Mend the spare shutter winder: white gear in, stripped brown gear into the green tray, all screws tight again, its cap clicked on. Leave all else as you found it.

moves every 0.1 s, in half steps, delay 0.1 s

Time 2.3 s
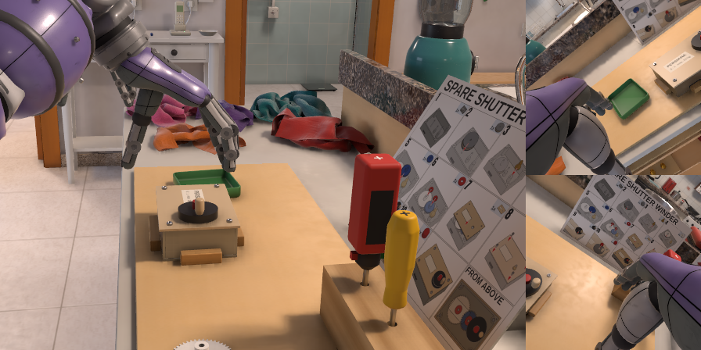C519 R476561432500600500599500517096t515488623i521606624m504606625r487607622e427540362 L427566529499600500402499483096t515512623i521394624m504394625r487393622e350559558

hold
R500508500 L500506500
R500524500e505504490 L500522500e495500515
R500540500500500503500e512514486 L500546500498500504500e495508524
R499550499e511526488 L497568500498500507500e495530515
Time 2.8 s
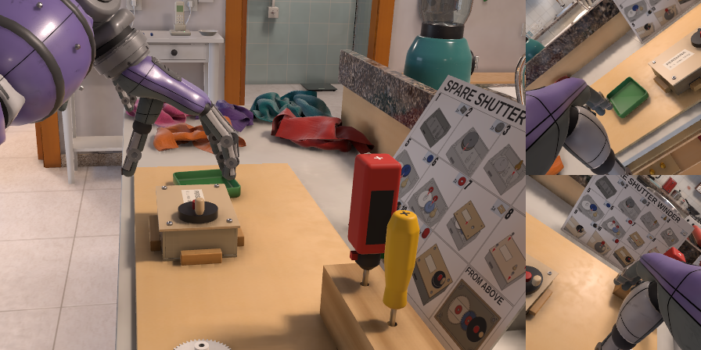C519 R476565432500600500599500517096t515488623i521606624m504606625r487607622e427540361 L427570529499600500402499483096t515512623i521394624m504394625r487393622e349559559

R500552500e508532490 L496580501498500510500e490546501
R500550500e506534492 L494574500500500508500e492548497
R500542500e506534495 L496562498500500506500e496544498
R500534500e507532496 L496550498498500504500e500540500
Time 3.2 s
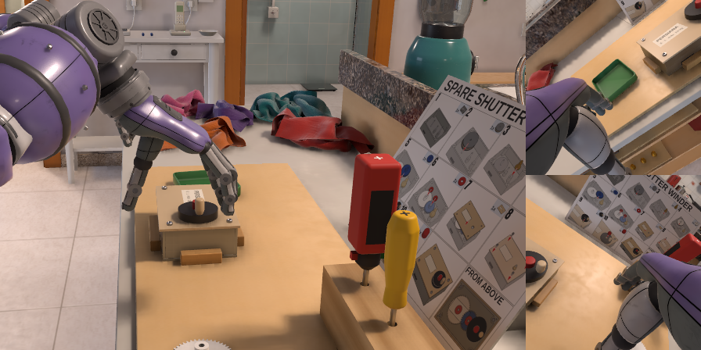C519 R476575432499600500599501517096t515488623i521606624m504606625r487607622e429547359 L426585529493600499402493483096t515512623i521394624m504394625r487393622e347567560

R500536500e507532496 L496552498498500504500e500542500
R500528500500500497500e509530498 L497542500498500504500e506540503
R500514500e507518496 L499526501500500503500e507528505
hold
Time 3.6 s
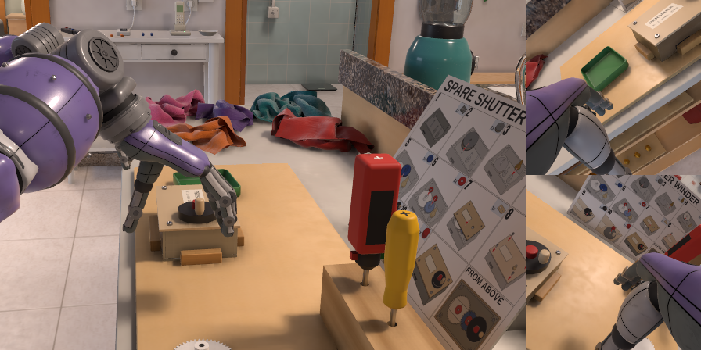C519 R476582432500600500599500517096t515488623i521606624m504606625r487607622e430554358 L425595528490599498402489483096t515512623i521394624m504394625r487393622e347576561

L500500500
hold
hold
hold
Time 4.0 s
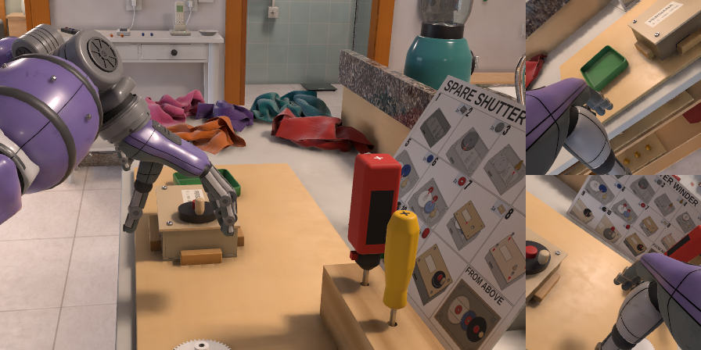C519 R476582432500600500599500517096t515488623i521606624m504606625r487607622e431554358 L425595529490599498402489483096t515512623i521394624m504394625r487393622e348577561

B505501501
B517504504
R504502502 B530506508
B534507509
B528506507
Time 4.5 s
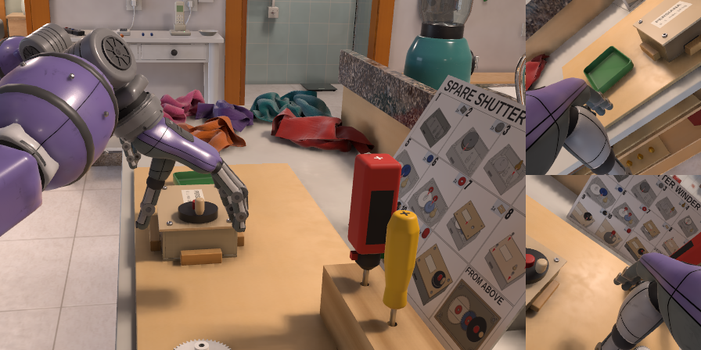C519 R482581436500600500598500518096t515488623i521606624m504606625r487607622e438554361 L429595532490599498402490482096t515512623i521394624m504394625r487393622e353577563

hold
hold
hold
hold
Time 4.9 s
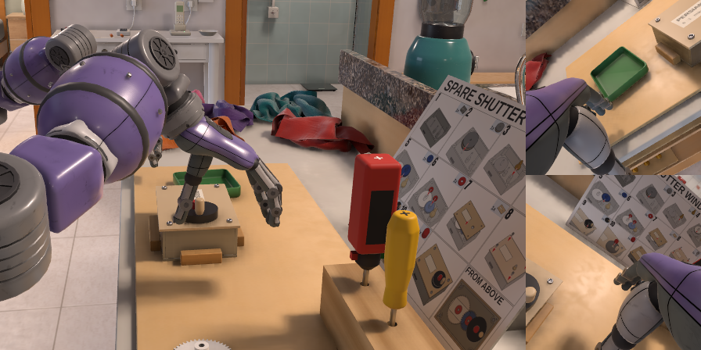C519 R490582441500600500598500520096t515488623i521606624m504606625r487607622e446554365 L436596536489599498403489480096t515512623i521394624m504394625r487393622e358577566

hold
hold
hold
Lt501500500i500499500
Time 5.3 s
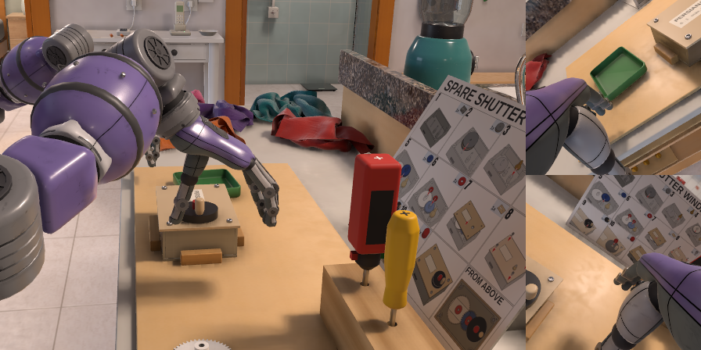C519 R489582440500600500598500519096t515488623i521606624m504606625r487607622e445554365 L435595536490599498403489480096t515512623i521394624m504394625r487393622e358577566

Lt520488503i501493497m500496500r500499500
Lt550458495i502483492m500486497r499491497
Lt559428477i504468479m500466488r498484494
Lt536411458i505470478m500466485r496470483
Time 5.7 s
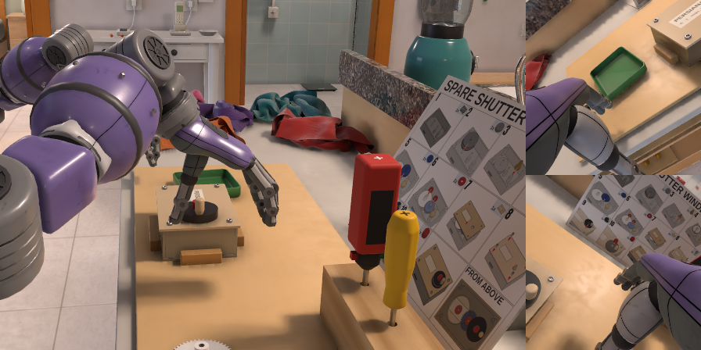C519 R489582440500600500598500519096t515488623i521606624m504606625r487607622e445554365 L435596536490599498403489480096t536500625i522389622m504389625r487391621e358577566

Lt496420455m500471482
Lt478450471r497484488
Lt481480489i500496496m501492493r499494494
Lt494499502i496509508m500507506r499500500
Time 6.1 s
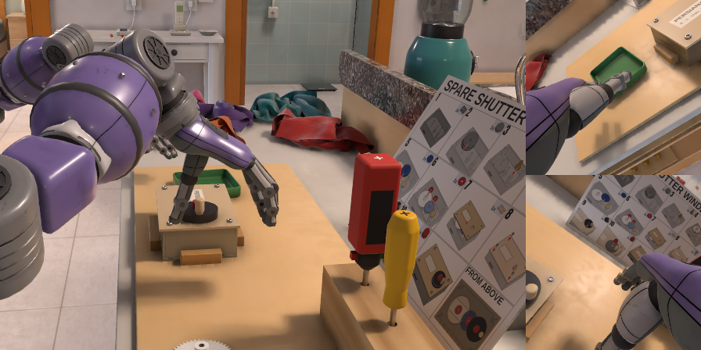C519 R489582440500600500598500519096t515488623i521606624m504606625r487607622e445554365 L435595536490599498403489480031t567403577i526362604m504351606r483361605e358577566

Lt496514510i491539523m499547521r501527515
Lt489529513i491571525m500592504r504577511
Lt476540507i495573514m502594465r507595474
Lt468542496i499553500m503560453r506569447
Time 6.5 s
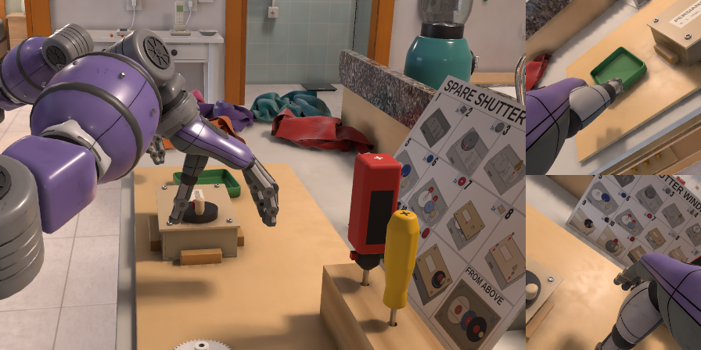C519 R489582440500600500598500519096t515488623i521606624m504606625r487607622e445554365 L435596536490599498403489480000t555411586i518397625m503397625r484391619e358577566

Lt475532492i501526496m502519467
Lt485517494i500505499
Lt494504497i500502499m500500494
Lt498502499
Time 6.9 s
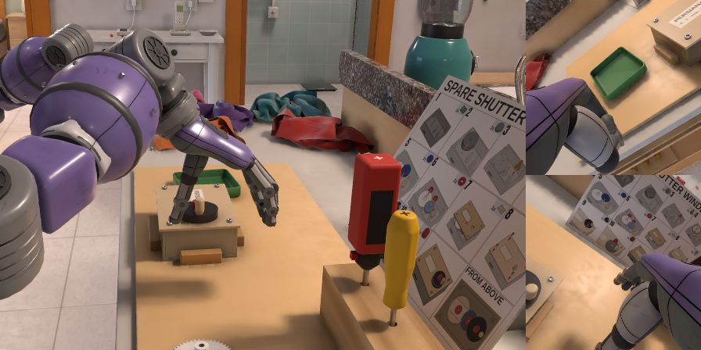C519 R489582440500600500598500519096t515488623i521606624m504606625r487607622e445554365 L435595536490599498403489480000t524454582i517449626m506456579r490460567e358577566

Rr500498500 Lt498502499
Ri501500500m501500500r500475500 Lt498502499i500502500
Ri502500500m502500500r501445484 Li500500501
Rr502440459
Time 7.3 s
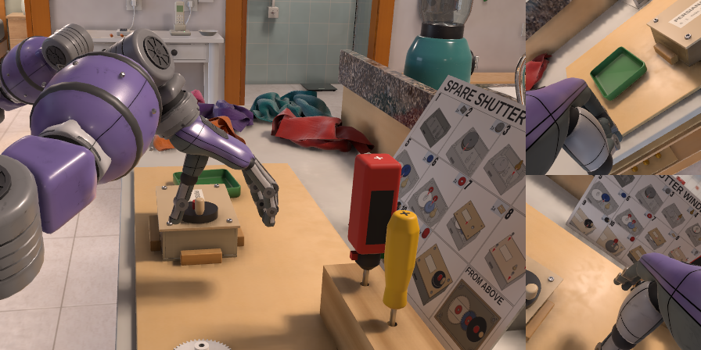C519 R489582440500600500598500519096t515488623i522606624m504606625r487592622e445554365 L435596536490599498403489480000t521456580i517452624m506456574r490460566e358577566

Ri502500500r503460446
Rr502487463
Rr501498483
Rr500500495
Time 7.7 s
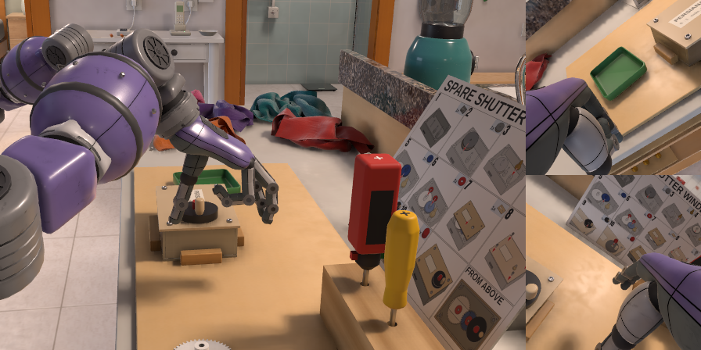C519 R489582440500600500598500519096t515488623i524605624m506606625r490540571e445554365 L435595536490599498403489480000t521456580i517453624m506456574r490460566e358577566

R497498508t500503501i500494501m500497500 L503498497499502499500
R487490539t500509501i500488501m500491500 L514492482496514493500
R477482570t500512501i500493501m500488500r500500499 L523486469494526484500
R470480586t500506500i500495500m500489500 L526484463493532480500
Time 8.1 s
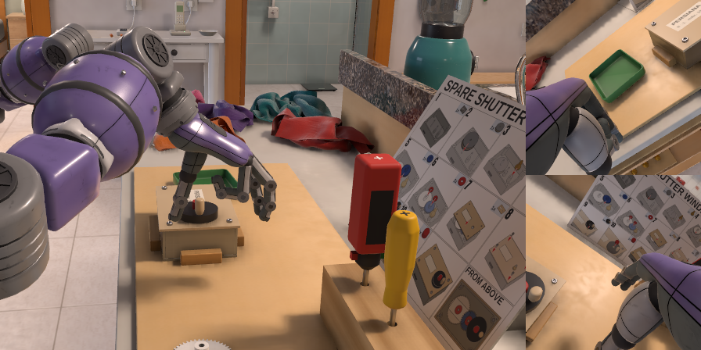C519 R488581443500600500598500519095t515491624i524599625m506603625r490540567e447555368 L437595534492600497402491484000t521456580i517453624m506456574r490460566e358578566

R470480586t500504500i500497500m500495500e541484579 L526482463491532481500
R470480586t500505501i500497500e542454576 L527482462491532481500
R473486578t500517501i500492501m500493500r500500498e535444563 L527484462491530481500
R482512554t500504500i500499500m500498500r499500500e519464539 L527484462491530481500
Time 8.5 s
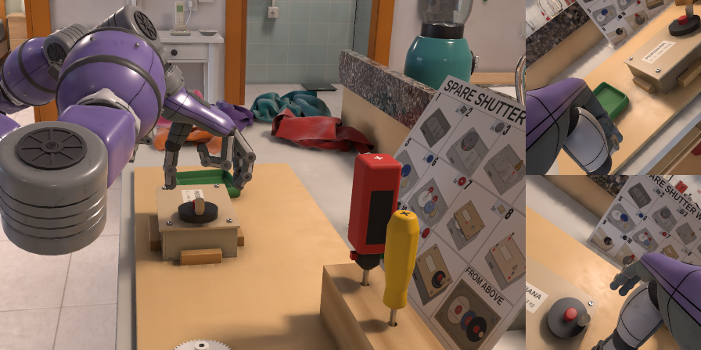C519 R481577462500600500598500519079t515500624i524593626m506593625r490540566e456550384 L443591526504600492400505508000t521456580i517453624m506456574r490460566e359579565

R490534528t500510500i500495500m500494500r500500498e505496517 L527482462491532481500
R497528508t500492499i500503499m501503500r500500501 L529482460491532481500
R499512501 L527484462491530481500
R500502500 L529484463490532480500
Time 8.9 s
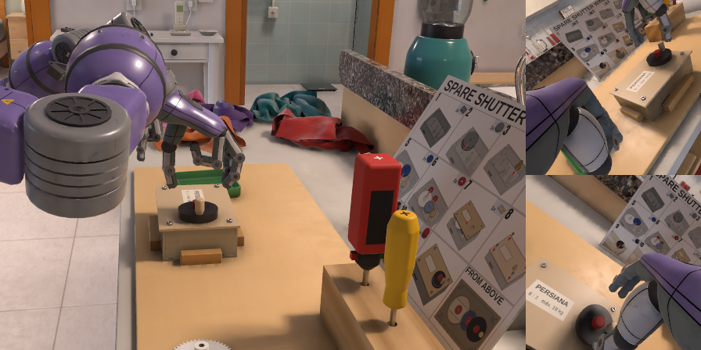C519 R479581469500600500598500519065t515509625i524589626m506588625r490540565e458547390 L449587517514598484406519530000t521456580i517453624m506456574r490460566e362582563

Rm500502500 L529484463490532480500
L529484463491532481500
L529484463491530481500
L529484463491532481500
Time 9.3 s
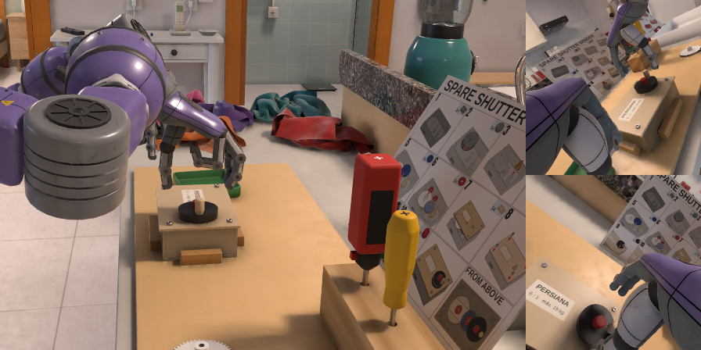C519 R479581470500600500598500519076t515502624i524592625m507592625r490540566e458547390 L456584509523594473419534549000t521456580i517453624m506456574r490460566e367584562

L529484463491532481500
L529484463491530481500e544518477
L530488459491530481500e548522470
L531498448492530483500
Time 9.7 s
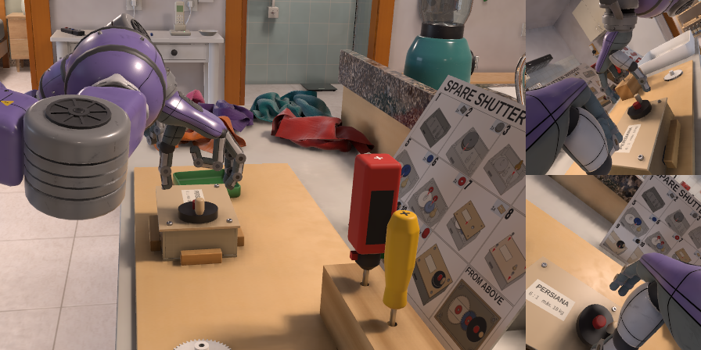C519 R479581470500600500598500519076t515501624i524592625m507592625r490540566e458547390 L462580501528588462438547563000t521456580i517453624m506456574r490460566e376587558

L533510435494528484500
L531532421495518488500
L522546423
L510534451
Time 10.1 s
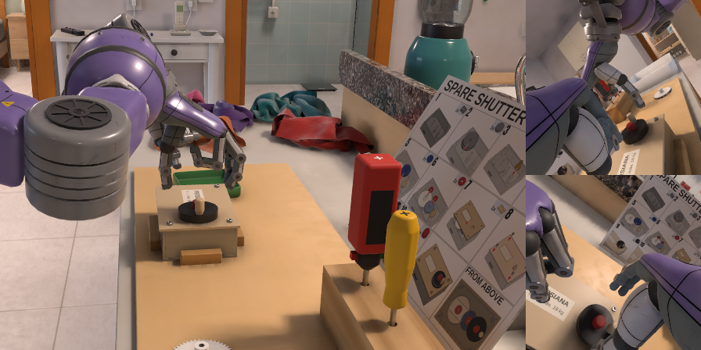C519 R479581470500600500598500519076t515501624i524592625m507592625r490540566e458547390 L469582487529583452457556571000t521456580i517453624m506456574r490460566e386592550

hold
L500500500
hold
R500504500 L500504500
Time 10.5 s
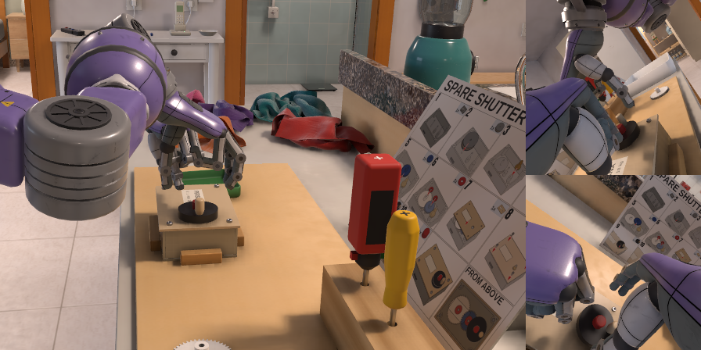C519 R479581470500600500598500520076t515501624i524592625m507592625r490540566e458547390 L471587481530583452457556571000t521456580i517453624m506456574r490460566e387594546

R500520500 L500520497
R501536501 L500534497
R503540500 L501534499
R500534500 L500528500
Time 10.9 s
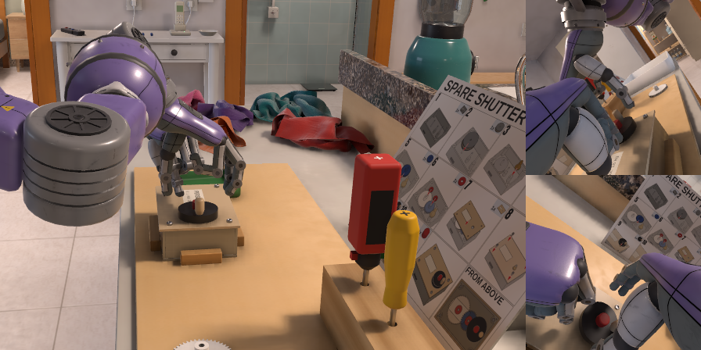C519 R479585470500600500598500519076t515501624i524592625m507592625r490540566e458549390 L471590480530583452457556570000t521456580i517453624m506456574r490460566e386595545

R499528499 L499524499
R500522500 L499522499
L500518500
R500504500
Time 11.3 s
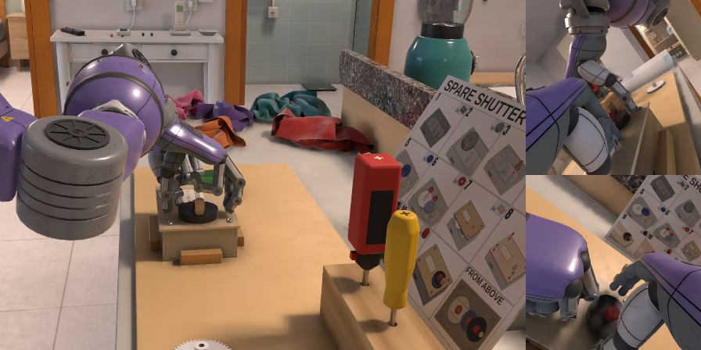C519 R479591470500600500598500520076t515501624i524592625m507592625r490540566e457552389 L471594480531582451457557570000t521456580i517452625m506456574r490460566e384596544

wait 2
R503502500 Li500501500
hold
Rt500501500i500499500
Rt500506500i500494500m500495500 Li500502499
Li500503499
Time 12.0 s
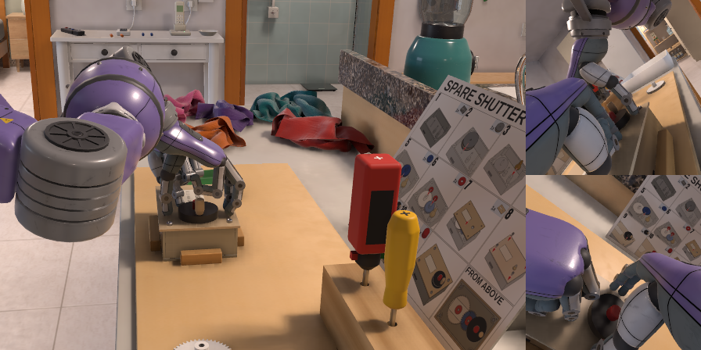C519 R479592470500600500598500519076t515502624i524592625m507592625r490540566e457553389 L470594481530582451458557570000t521456580i517451625m506456574r490460566e384596544

Rt500506500i500494500m500495500
Rt500505500i500494500m500495500 Li500502500
Rt500505500i500495500m500495500 Li500503499
Rt500505500i500495500m500495500
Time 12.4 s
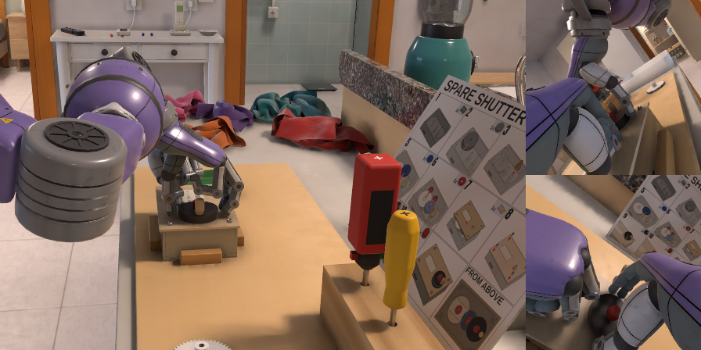C519 R479592470500600500598500519063t515508624i524584625m506587625r490540566e457553389 L471594481530582451458558570000t521456580i517451625m506456574r490460566e384596544

Rt500505500i500495500m500495500 Li501503499
Rt500504500i500495500m500495500 Li501504499
Rt500499500i500500501m500495500
Rt500510499i499496500m500496499
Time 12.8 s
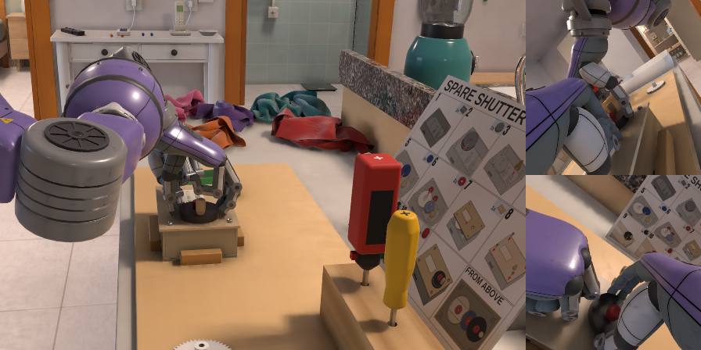C519 R479592470500600500598500519054t515511624i524579625m506581626r490540566e457553389 L471594481531582451457557570000t521456580i517451625m506456574r490460566e384596544

Rt502528495i499488498m500489497r500500497
Rt503543488i498480495m499482494
Rt504544487i498479495m499480494r500500497 Li500505498
Rt504545485i498477494m499477493r500500497
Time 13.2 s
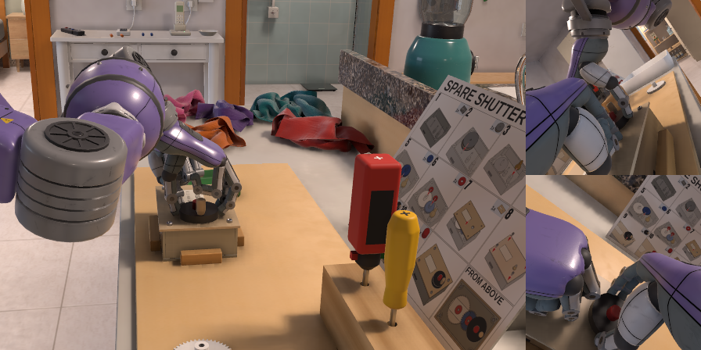C519 R479592470500600500598500520050t515514624i524578625m506580625r490540563e457553389 L471594481531582451457558570000t521456580i517451625m506456574r490460566e384596544

Ri498477495
Rr500500497 Li501506498
Rr500501497
hold
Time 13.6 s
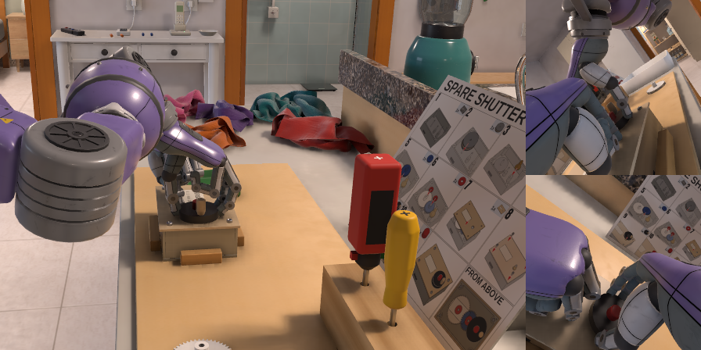C519 R479592470500600500598500520049t515515624i524577625m506579625r490540561e457553389 L471594481531582451458558570000t521456580i517451625m506456574r490460566e384596544

Rr500501497
R504500499
hold
Rr500501499 Li501506498
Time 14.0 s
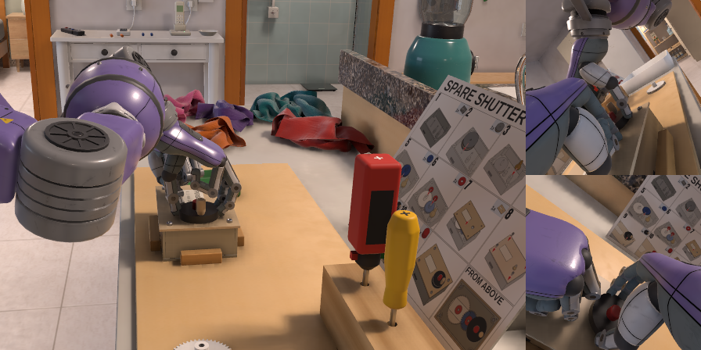C519 R479592470500600500598500520049t515514624i525577625m506579625r490541557e457553389 L471594481531582451458558570000t521456580i517452625m506456574r490460566e384596544

hold
hold
R501498499500500494500
R499498499503500489500
R499496499504500486500
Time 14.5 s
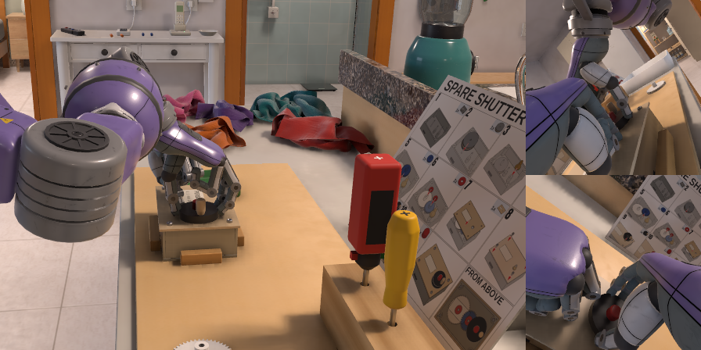C519 R479591470502600500598498520049t515514624i525577625m506579625r490542556e457553389 L471594481531582451458558570000t521456580i517452625m506456574r490460566e384596544

R499496499502500487500
R500496500502500490500
R500498500500500492500
hold
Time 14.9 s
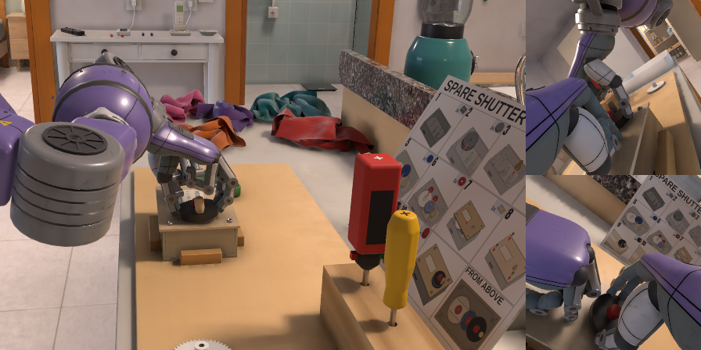C519 R478591470511599503597489519049t515514624i525577625m506579625r490542556e457553388 L471594480531582451458558570000t521456580i517452625m506456574r490460566e384596544

R503500500500500500500 Li501506498
R506500500498500513500
R508500500495500524500
R506500500496500520500 Li501507497
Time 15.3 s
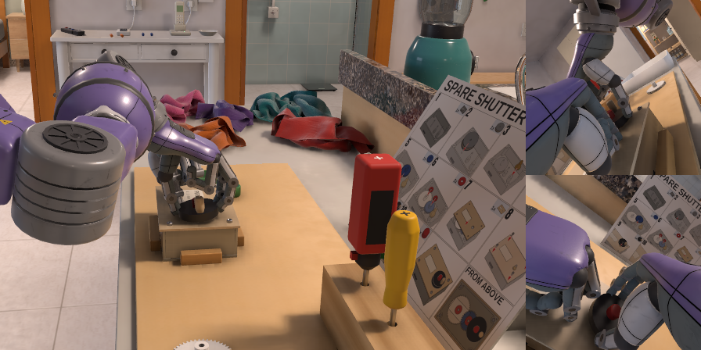C519 R479591470507600501598493520049t515514624i525577625m506579625r490542556e457553388 L471594480531582451458558570000t521456580i517452625m506456574r490460566e384596544

R503498500
hold
Li501508497
hold
hold
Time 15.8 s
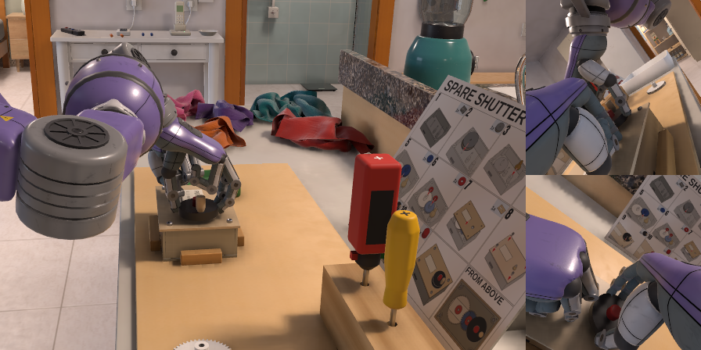C519 R479590470500600500598500519049t515514624i525577625m506579625r490542556e457552389 L471594480531582451458558570000t521456580i517451625m506456574r490460566e384596544

R503490500 L500498500
R501478499 L500478506
R501470499 L496454525
R500468497 L489438548i500499500
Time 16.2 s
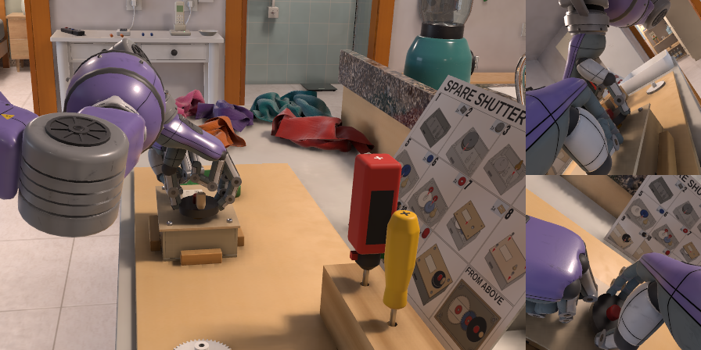C519 R479588470500600500598500519049t515514624i525577625m506579625r490542556e458551389 L471592481530582452457557570000t521456580i518457623m506456574r490460566e385596545

R501474486 L482440570503496503500i499497501
R505476466 L480446583503488506500i499496502
R507486448 L485460576504478510500i499495502
R509496435 L487478560506472516500
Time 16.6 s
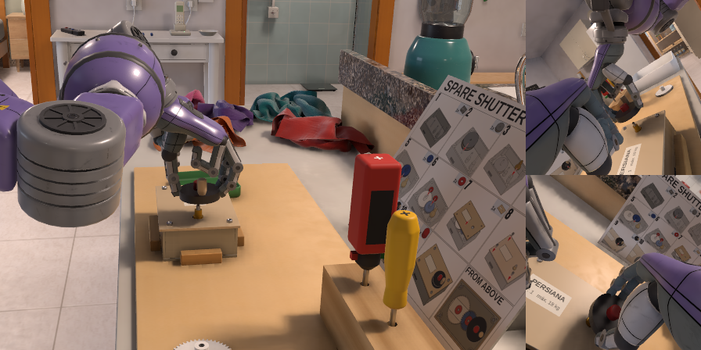C519 R479582466500600500598500519049t515514624i525577625m506579625r490542556e457547386 L467580495530584454453555569000t521456580i518455624m506456574r490460566e383589554

R509500430 L489490550508468517500e473478527
R509500430 L491494546508466517500
R509500430 L492496542508464517500
R509500430499500501500 L492496542508464517500
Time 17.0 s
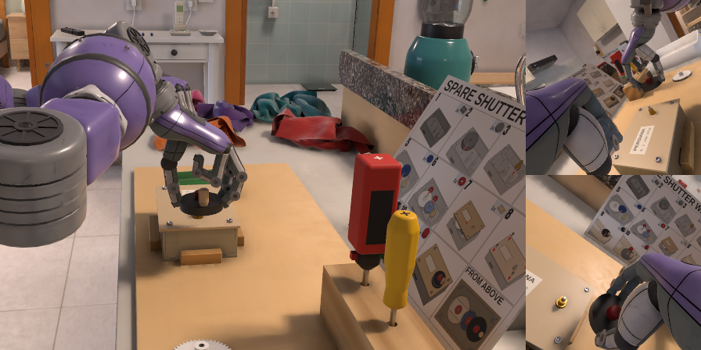C519 R481582452500600500598499520049t515514624i525577625m506579625r490542556e452546372 L465577506529589465433545559000t521456580i517453624m506456574r490460566e377584561

R509500430 L491496541508466517500
R509502432 L492496542508466517500
R509512435 L494496541509466516500
R509522441 L492496542509466516500
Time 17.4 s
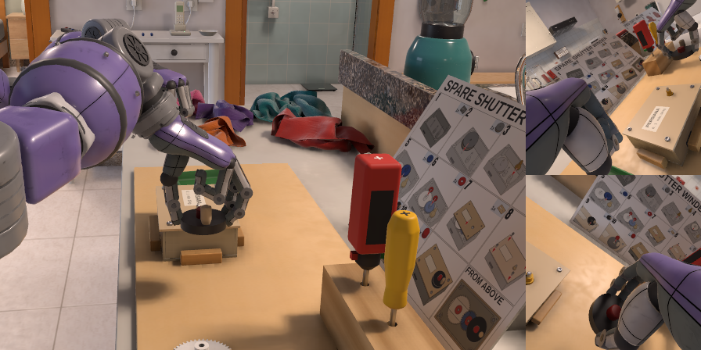C519 R483582437500600500598500520049t515514624i525577625m506579625r490542556e443545359 L463576516525594477415533541000t521456580i517453624m506456574r490460566e374579565

R505540461 L492498542508466517500
R502552482 L492498542508468517500
R502560493 L494498541508468517500
R501558499 L495496542508466517500
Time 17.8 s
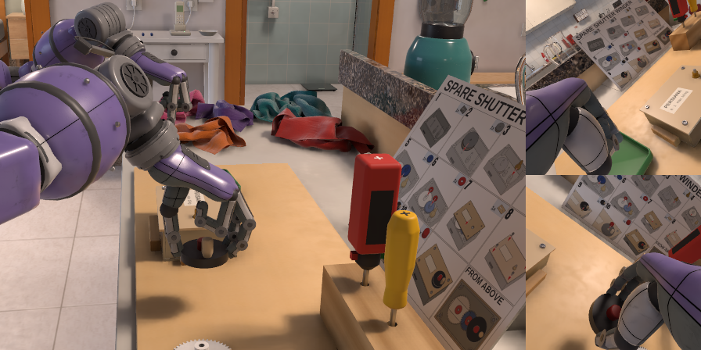C519 R485589429500600500598500520049t515514624i525577625m506579625r490542556e436546352 L461575525518598487404520519000t521456580i517453624m506456574r490460566e375574568

R500536500 L494496541508466517500
R499512501i496477494m501478493r500501500 L492498542509466516500
L494498544509466516500
R500500500 L494498541506468516500
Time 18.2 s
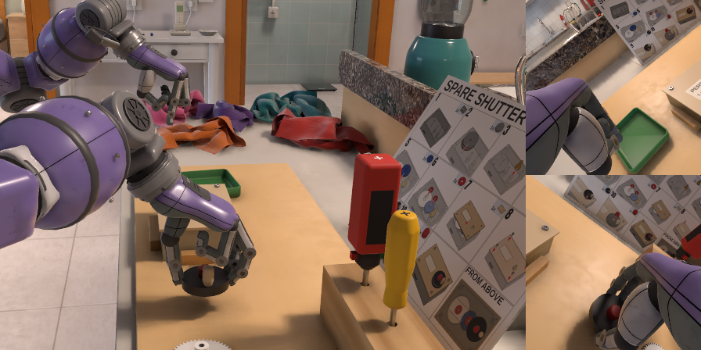C519 R485597428500600500598500520049t515514624i524577625m506579625r490543556e435549352 L459575535507600496400507495000t521456580i517453624m506456574r490460566e378569570

L497498524504480510500
hold
hold
hold
